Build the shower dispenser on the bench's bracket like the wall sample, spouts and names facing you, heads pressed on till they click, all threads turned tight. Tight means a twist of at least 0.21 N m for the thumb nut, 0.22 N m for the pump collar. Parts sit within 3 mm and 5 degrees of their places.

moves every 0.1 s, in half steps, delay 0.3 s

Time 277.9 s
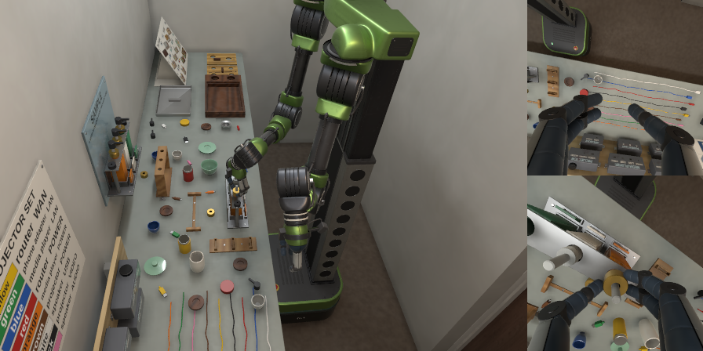C544 R489784516503600497571496429028t500476645i512521646m488521646e540735583 L530721393500600500520500402036t500527645i512474647m488474647e549731462

R501498503499352502500
R499498502499348502500
R500498500498348504500
R500498500498356504500t500502501i500496500m500497500
R500498500496396503500t500503501m500496500
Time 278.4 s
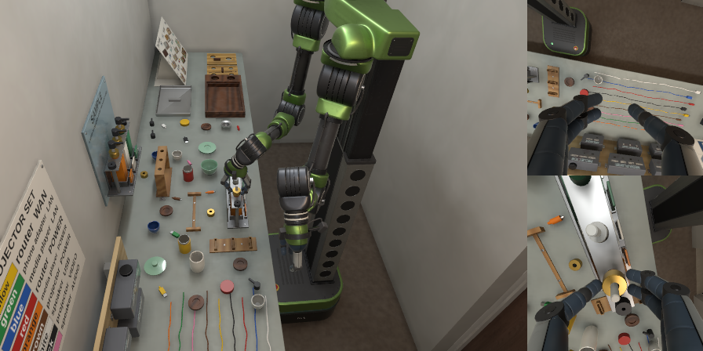C544 R489784516506600502597494522033t500474645i512524646m488524646e545737593 L530721393500600500520500402036t500527645i512474647m488474647e549731462

R499498502496448503500t500504500i500496500m500496500
R501498503497520501500t500501500i500499500m500501500
R503500504499580502500t500512496i500491497m500492498
R503500504500622500500t500524490i500482493m500482494
R502498501499642502500t500530485i500477490m500477490
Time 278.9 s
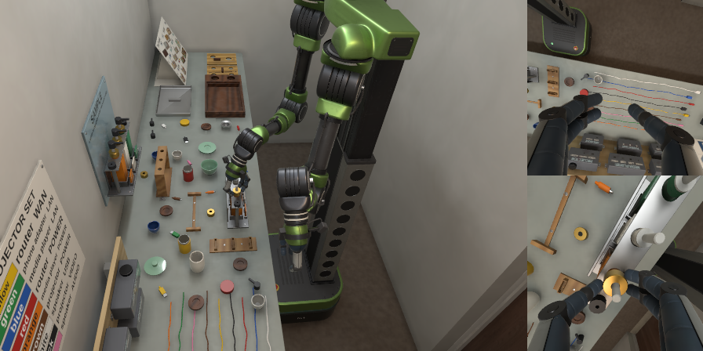C544 R489784516504600503578495562029t500475646i512521647m488522646e547738598 L530721393500600500520500402036t500527645i512474647m488474647e549731462

R502498501499650502500t500528486i500479491m500480491
R502498501500654504500i500478492m500479492
R502496501501654503500t500527488
R502496501501646503500t500521492i500483494m500484494
R501496503504608502500t500507498i500494498m500494498
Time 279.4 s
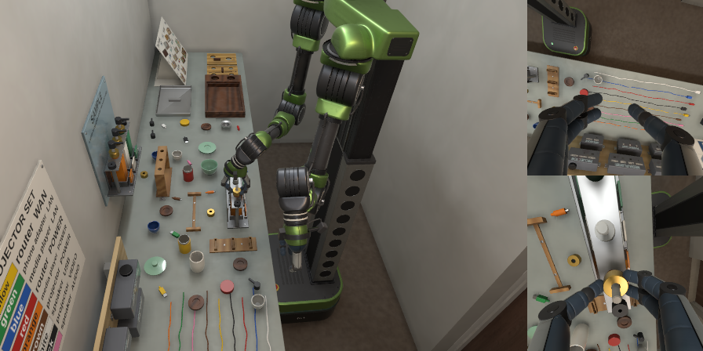C544 R489785516505600498596494472024t500478644i512519646m488519646e543737590 L530721393500600500520500402036t500527645i512474647m488474647e549731462

R501496503504556502500t500499500i500501500m500501500
R501496503502482501500t500498500i500502500m500502500
R500496504500420500500t500498500i500503500m500503500
R500498504500378500500t500498500
R501498503500358500500
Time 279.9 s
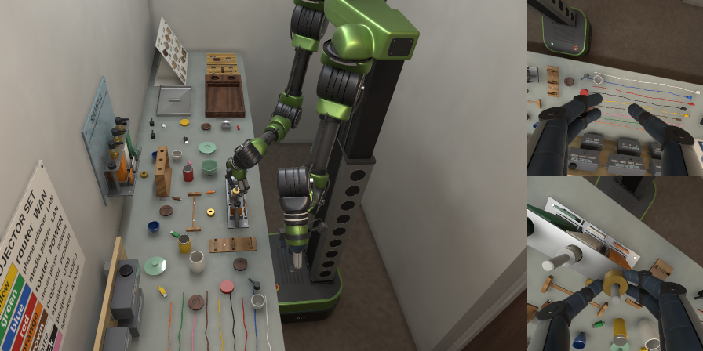C544 R489784516503600497571496429028t500476645i512521646m488521646e539735582 L530721393500600500520500402036t500527645i512474647m488474647e549731462

R501498503501352503500
R500498500499350502500
R500498500498348504500
R500498500496356503500t500502501i500497501m500497501
R500498500496396503500t500503501i500496501
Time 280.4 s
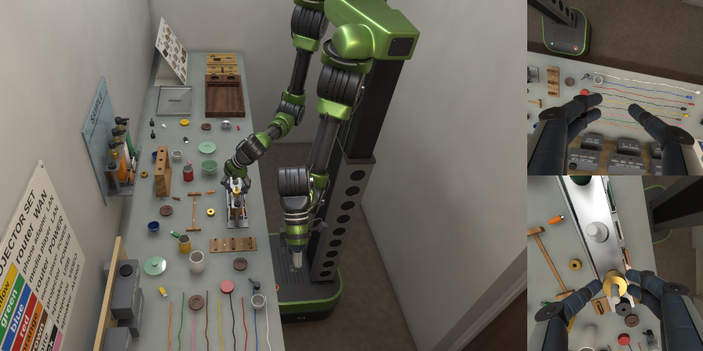C544 R489784516506600502599494512032t500473645i512523646m488523646e545737593 L530721393500600500520500402036t500527645i512474647m488474647e549731462

R499498502496448503500t500504500i500496500m500496500
R501498503496520503500t500505500m500497500
R503500504497580501500t500506498i500494498m500495498
R503500504500622500500t500517493i500485494m500486495
R502498501499642502500t500526488i500478491m500479491
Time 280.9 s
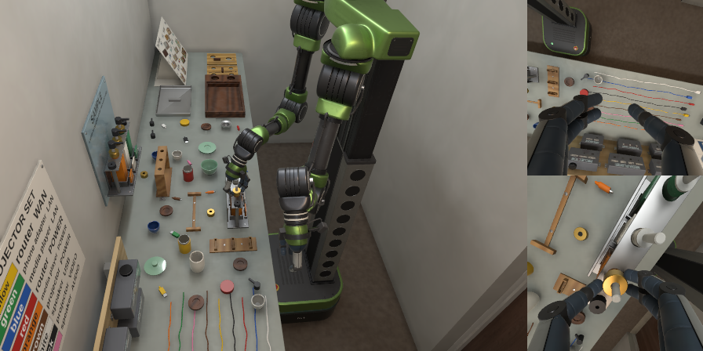C544 R489784516503600503575495566028t500476646i512520647m488521647e547738598 L530721393500600500520500402036t500527645i512474647m488474647e549731462

R502498501499650502500t500524490i500481493m500482493
R502498501501654503500
R501498503501654503500
R501496503502646501500
R501496503504608502500
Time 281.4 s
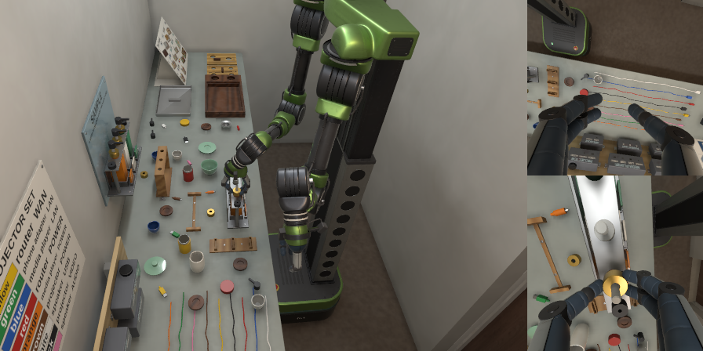C544 R489785516505600498596494472024t500478644i512518646m488518646e543737591 L530721393500600500520500402036t500527645i512474647m488474647e549731462

R501496503504564502500
Rt500522491i500482493m500483494
hold
hold
hold
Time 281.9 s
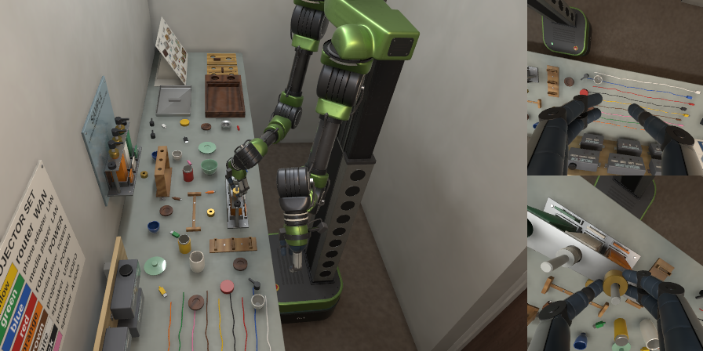C544 R489785516502600497566496425024t500478644i512518646m488518646e539734582 L530721393500600500520500402036t500527645i512474647m488474647e549731462

Rt500516494i500486495m500487496
R501496503500492500500t500506499i500495499m500496499
R501496503500458500500t500499500i500501500m500501500
R501496503500418500500t500498500i500502500m500502500
R501498503500386500500t500497500i500503500m500503500
R501498503500370500500t500497500i500503500m500504500
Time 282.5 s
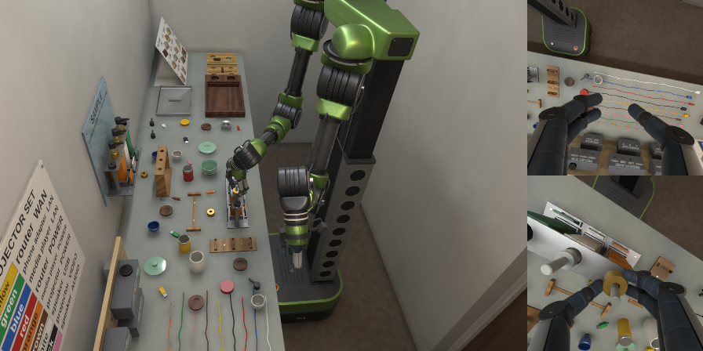C544 R489785516503600497567496425025t500477645i512519647m488519646e539734582 L530721393500600500520500402036t500527645i512474647m488474647e549731462

R501498503499364502500
R501498503499362502500t500499500i500504500m500504500
R501498503499362502500
R500498500496370503500t500503500i500495500m500496500
R499498502496406503500t500504500i500495500
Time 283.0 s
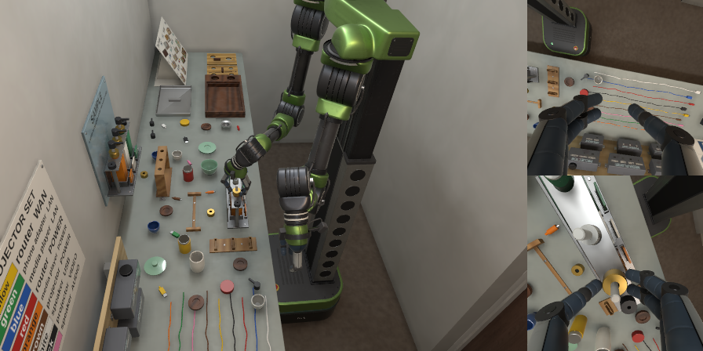C544 R489784516506600501600494503035t500473645i512524647m488524646e544737592 L530721393500600500520500402036t500527645i512474647m488474647e549731462

R501498503496452503500t500504500i500494500
R503500504499514502500t500504500m500496500
R504500502499566502500t500510497i500491497m500492498
R504500502500600500500t500522491i500482493m500483494
R501500503499616502500t500528486i500477490m500478491
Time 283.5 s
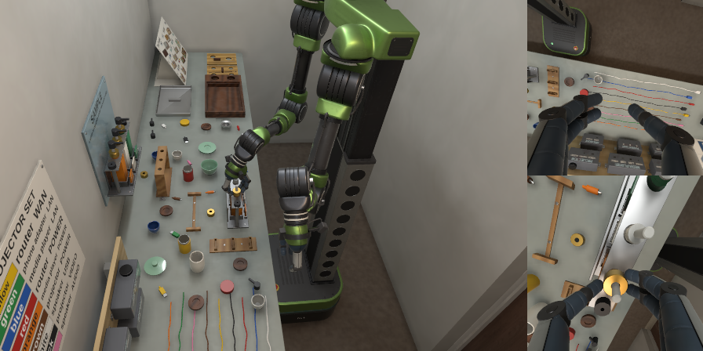C544 R489784516504600503584495555028t500476645i512521647m488521647e546738598 L530721393500600500520500402036t500527645i512474647m488474647e549731462

R501498503499622502500t500526488i500480491m500480492
R501498503499626502500i500479492m500480492
R504498502499626502500t500524490
R502498501502620501500t500519493i500484495m500485495
R501496503502588501500t500507498i500494498m500495498
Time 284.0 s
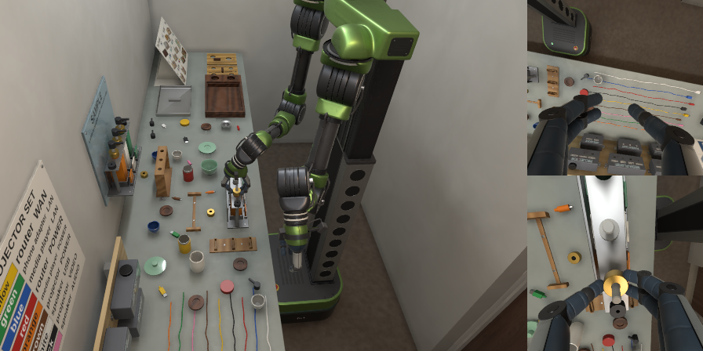C544 R489785516505600499600495493024t500478644i512519646m488519646e544737591 L530721393500600500520500402036t500527645i512474647m488474647e549731462

R501496503502544501500t500499500i500501500m500501500
R501496503502484501500t500498500i500502500m500502500
R501498503502436501500t500497500i500503500m500503500
R501498503500402500500i500503500m500503500
R501498503500386500500t500498500
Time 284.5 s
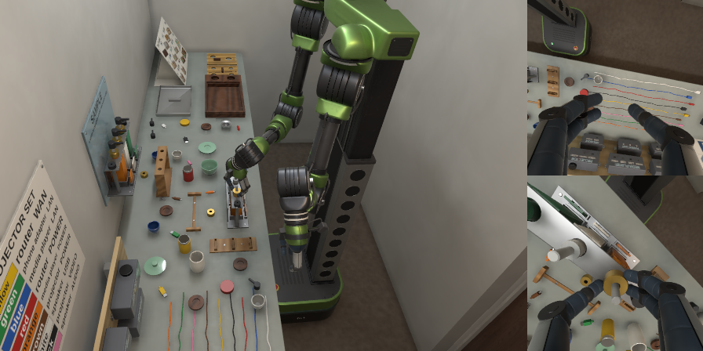C544 R489785516503600497580496440028t500476644i512521647m488521646e541735584 L530721393500600500520500402036t500527645i512474647m488474647e549731462

R501498503500378500500
R499498502499376502500
R500498500499376502500i500503500m500502500
R500498500498382504500t500502501i500496500m500496500
R501498503496416503500t500503501i500495500
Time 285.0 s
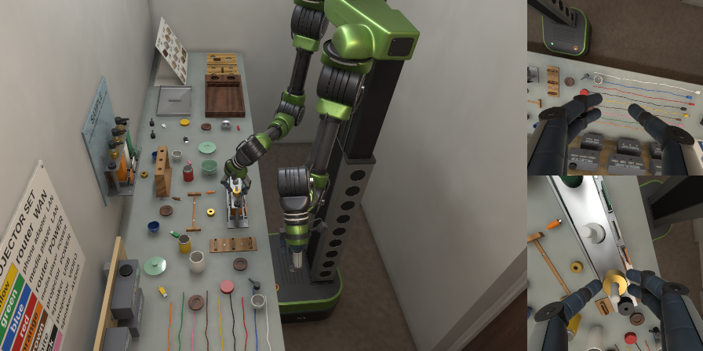C544 R489785516506600501600494501034t500473645i512524647m488524646e544737593 L530721393500600500520500402036t500527645i512474647m488474647e549731462

R501498503496458503500t500503501
R503500504497518501500t500504500i500497500m500496500
R503500504500566500500t500501500i500499500m500499500
R503500504500600500500t500512496i500490497m500491497
R501500503500616500500t500523490i500482493m500483493
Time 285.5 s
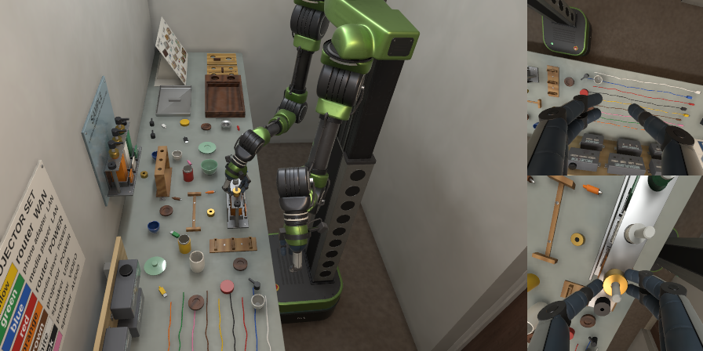C544 R489785516504600503582496556028t500475646i512521647m488521646e547738598 L530721393500600500520500402036t500527645i512474647m488474647e549731462

R501500503499622502500t500526488i500480492m500481492
R501498503501624503500t500523490i500482493m500483494
R501498503501624503500i500481493m500482494
R502496501502618501500t500517494i500486495m500486496
R501496503502586501500t500506499i500495499m500495499
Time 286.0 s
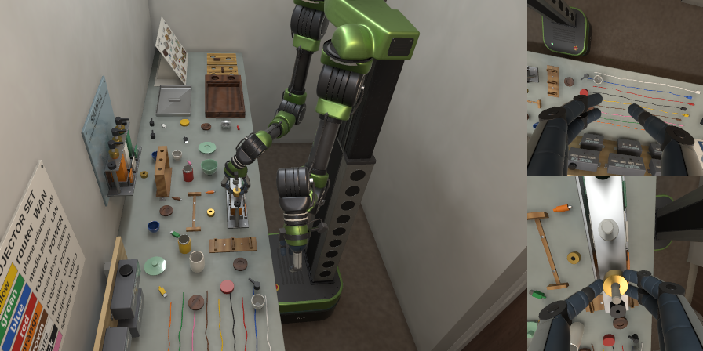C544 R489785516505600499599495484024t500478644i512519646m488519646e544737591 L530721393500600500520500402036t500527645i512474647m488474647e549731462

R501496503502544501500t500499500i500501500m500501500
R501496503502484501500t500498500i500502500m500502500
R501498503500434500500t500498499i500503499m500503499
R501498503500400500500t500497500i500503500m500503500
R501498503500384500500t500498500m500503500
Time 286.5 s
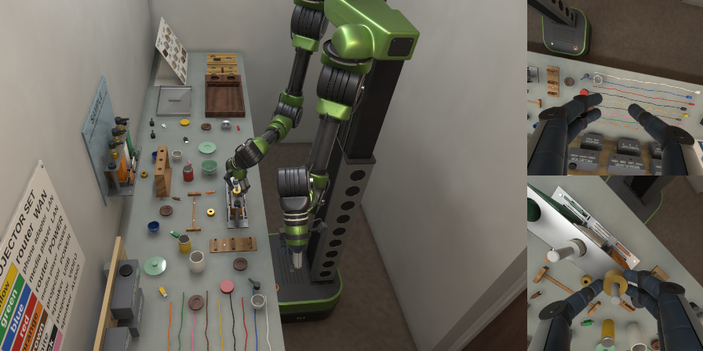C544 R489785516503600497579496439028t500476645i512521647m488521646e540735584 L530721393500600500520500402036t500527645i512474647m488474647e549731462

R499498502499378502500i500502500
R500498500499378502500i500504500m500502500
R502498501499376502500m500502500
R502498501498382504500t500503500i500496500m500497500
R501498503496414503500i500495500
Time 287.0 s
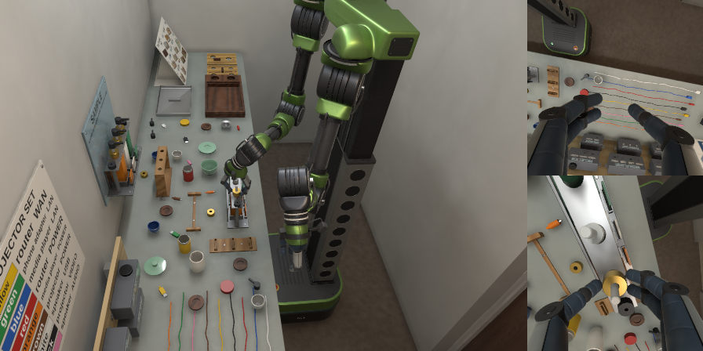C544 R489785516505600501599494509034t500473645i512524646m488524646e544737593 L530721393500600500520500402036t500527645i512474647m488474647e549731462

R501498503496458503500t500503500m500496500
R501498503497518501500t500503500i500496500m500496500
R503500504500566500500t500505499i500496499m500496499
R504500502500600500500t500515495i500489496m500489496
R501500503500616500500t500522491i500484494m500484494
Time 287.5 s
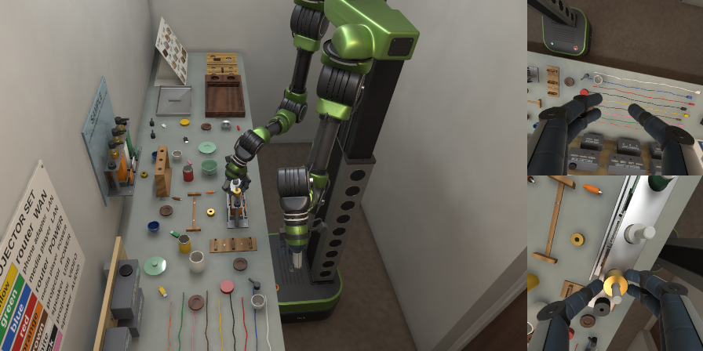C544 R489785516504600503582496557029t500476645i512521646m488522646e547738598 L530721393500600500520500402036t500527645i512474647m488474647e549731462

R502498501499622502500t500523490i500483493m500484494
R501498503501624503500t500524489i500482493m500483494
R503498504501626503500t500526487i500479491m500480492
R503498504502620501500t500527487
R501496503502588501500m500479492
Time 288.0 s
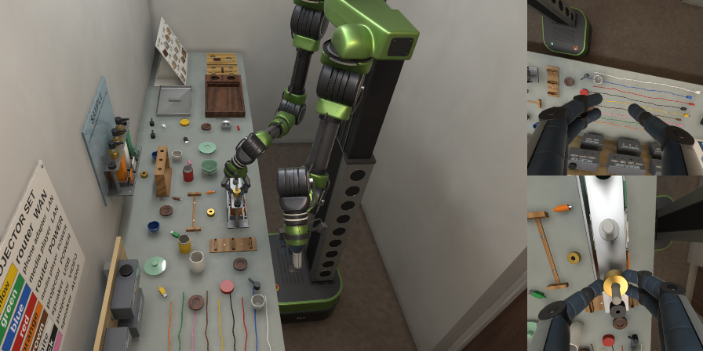C544 R489785516505600499600495493024t500478644i512519646m488519645e544737591 L530721393500600500520500402036t500527645i512474647m488474647e549731462

R502496501502552501500i500478491
hold
hold
Ri500479491m500479491
hold
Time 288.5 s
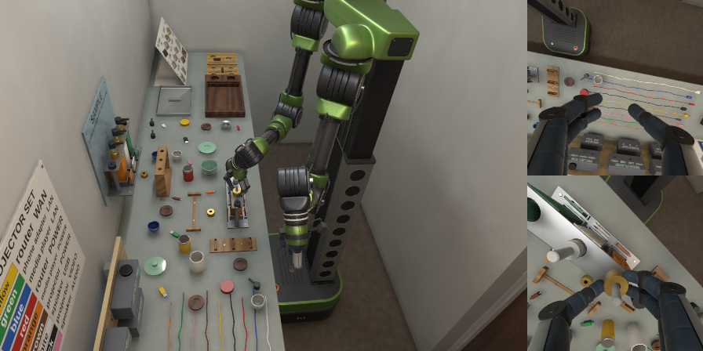C544 R489785516503600497577496437023t500479644i512519646m488519645e540735584 L530721393500600500520500402036t500527645i512474647m488474647e549731462

Rt500520492i500484494m500484494
R501496503t500507498i500494499m500494499
R501496503500494500500t500499500i500501500m500501500
R501496503500464500500t500498500i500502500m500502500
R501498503500430500500t500498500i500503500m500503500
R501498503500402500500t500498500
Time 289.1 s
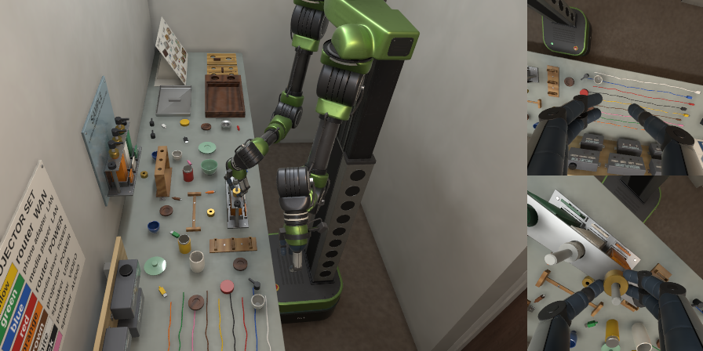C544 R489785516503600497577496437027t500477644i512520646m488521646e540735583 L530721393500600500520500402036t500527645i512474647m488474647e549731462

R501498503499386502500
R501498503499380502500
R501500503499378502500
R502500501499378502500i500503500m500502500
R502498501499386502500t500501501i500497500m500497500
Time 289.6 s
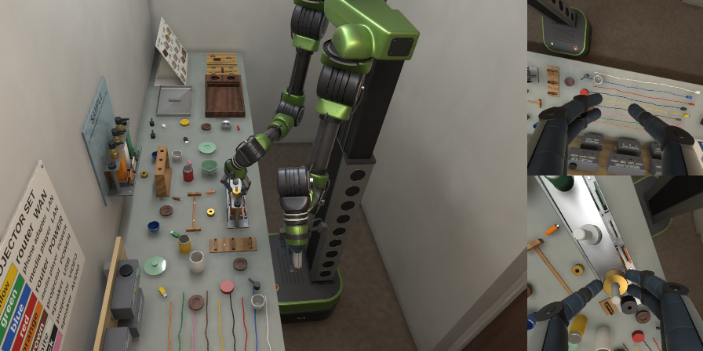C544 R489785516505600500599495491031t500474644i512522646m488523646e544737591 L530721393500600500520500402036t500527645i512474647m488474647e549731462

R501498503498418504500t500502501
Rt500503501
Rt500504501i500497501m500497501
R501498503498502499500t500505498i500496499m500497499
R503500504498546499500t500517493i500486495m500487495
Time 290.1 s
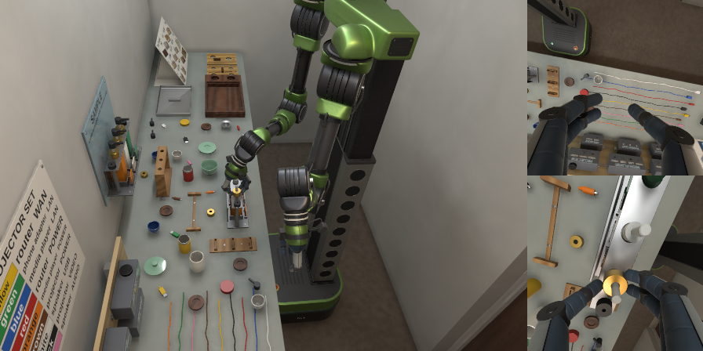C544 R489785516503600503583496556028t500476645i512521646m488521646e546738598 L530721393500600500520500402036t500527645i512474647m488474647e549731462

R503500504500592500500t500527487i500478491m500478491
R504500502500630500500t500525489i500480492m500480492
R502498501500650500500t500525489i500480492m500480492
R502498501499660502500
R503498499501656503500i500484494m500478492
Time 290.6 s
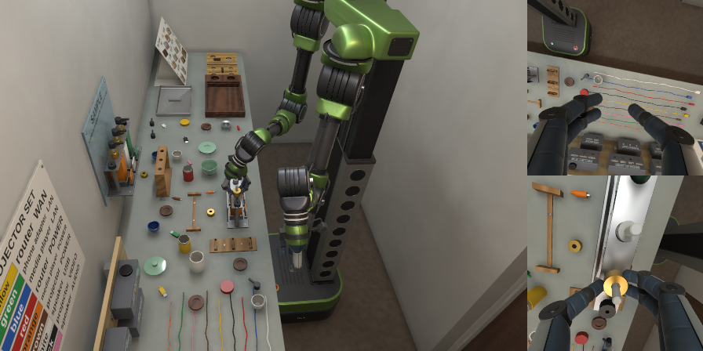C544 R489785516505600501597495524023t500478644i512518646m488520646e545738595 L530721393500600500520500402036t500527645i512474647m488474647e549731462

R500496496502616505500i500489495m500476491
Rt500522490i500490495m500478492
R494496490501532503500t500520491i500494497
R494494490t500518492i500496498m500478492
Rt500518493i500496498m500480493
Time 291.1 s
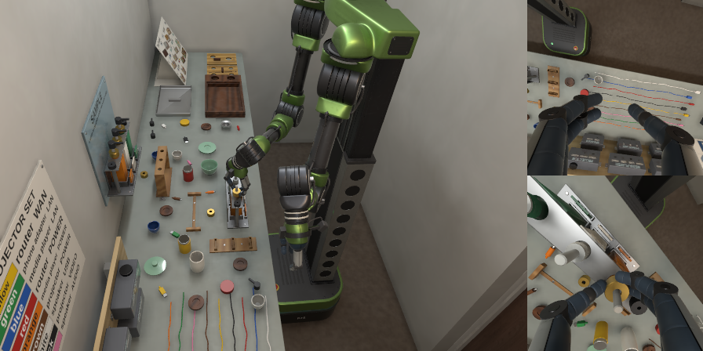C544 R490785518504600498579496439017t500481643i512507642m488523646e541736585 L530721394500600500520500402036t500527645i512474647m488474647e549731462

Rt500517494m500480494
Rt500513496i500498499m500485496
Rt500504499i500499500m500494499
Rt500499500i500501500m500501500
Rt500498500i500502500m500502500
Rt500497500i500504500m500503500
Rt500496499i500505500m500503499
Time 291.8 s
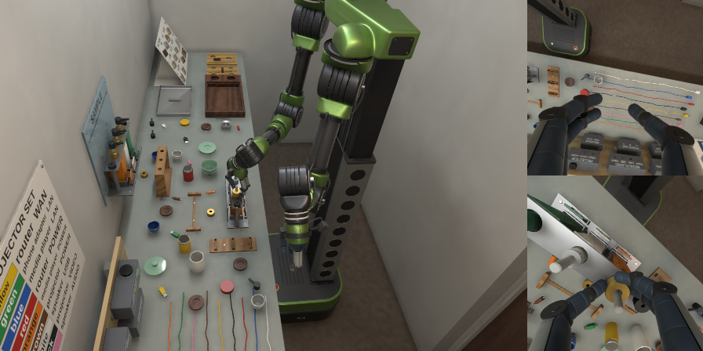C544 R490785518504600498577496437020t500479644i512508643m488525647e541735584 L530721394500600500520500402036t500527645i512474647m488474647e549731462

Rt500485501i500525503m500511500
Ri500533504m500509500
R495494488i500538503
Rt500496501i500519501
Ri500502501
Ri500494501
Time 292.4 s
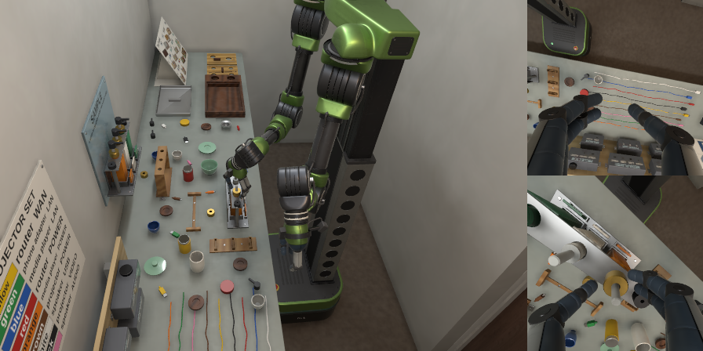C544 R489785516503600497577496436057t500464645i512541646m488535647e540735583 L530721393500600500520500402036t500527645i512474647m488474647e549731462

Ri500493500
hold
hold
hold
hold
